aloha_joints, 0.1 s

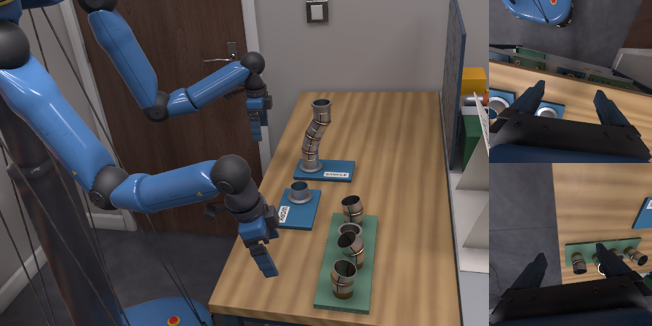R joints 12 24 87 12 -101 -16, 610 -281 162, 22 16 -96, -14 98 13, 94. L joints 20 9 104 0 -113 -20, 456 349 122, 0 0 -100, 0 100 0, 94. Torso joints 806. Base. Camera 826 -1084 873, -25 83 -51, 97 22 -12
[0.342, 0.155, 1.810, 0.000, -1.965, -0.342, 1.00, 0.205, 0.427, 1.518, 0.206, -1.758, -0.278, 1.00, 0.806, 0.000, 0.000, 0.000]

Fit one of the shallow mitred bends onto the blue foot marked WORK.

[0.344, 0.167, 1.784, 0.001, -1.957, -0.343, 1.00, 0.198, 0.437, 1.497, 0.201, -1.749, -0.273, 1.00, 0.806, 0.013, 0.008, 0.000]
